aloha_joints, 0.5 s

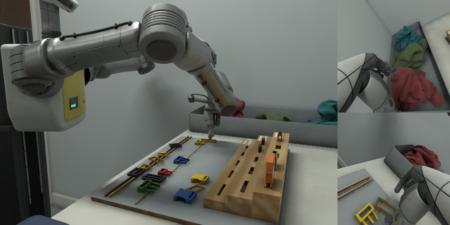R joints 99 41 -115 88 -18 25 108, 611 47 44, 0 9 -100, 7 99 9, 35, tips 14 15 126, 16 86 127, 7 47 80, -11 43 72. L joints 61 73 -22 124 75 -100 56, 591 326 293, 0 0 -100, -100 0 0, 104, tips 9 10 133, 25 -112 135, 6 -113 135, -11 -113 131. Torso joints 592. Base. Camera 490 -987 329, -3 98 -19, 100 3 0
[1.061, 1.274, -0.391, 2.159, 1.311, -1.751, 0.975, 1.00, 0.009, 0.010, 0.133, 0.025, -0.112, 0.135, 0.006, -0.113, 0.135, -0.011, -0.113, 0.131, 1.723, 0.709, -2.006, 1.530, -0.314, 0.445, 1.878, 0.34, 0.014, 0.015, 0.126, 0.016, 0.086, 0.127, 0.007, 0.047, 0.080, -0.011, 0.043, 0.072, 0.592, 0.000, 0.000, 0.000]

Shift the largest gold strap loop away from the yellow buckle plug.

[1.061, 1.273, -0.391, 2.159, 1.310, -1.752, 0.975, 1.00, 0.009, 0.010, 0.133, 0.025, -0.112, 0.135, 0.006, -0.113, 0.135, -0.011, -0.113, 0.131, 1.702, 0.704, -2.008, 1.527, -0.317, 0.428, 1.871, 0.28, 0.015, 0.020, 0.123, 0.016, 0.081, 0.124, 0.007, 0.047, 0.080, -0.010, 0.043, 0.072, 0.591, 0.000, 0.000, 0.000]
